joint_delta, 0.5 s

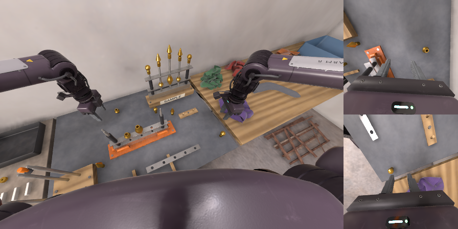R joints 124 62 -135 114 -71 8 48, 425 -317 1020, 0 0 -100, 100 -1 0, 36. L joints 118 52 -132 97 -69 14 -143, 497 321 1022, 0 0 -100, 100 -8 0, 56. Torso joints 820. Base. Camera 127 -8 1518, 55 -6 -83, -11 -99 0

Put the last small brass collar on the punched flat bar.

R501502500502500499500500 L294337566177553537559500 B500500500
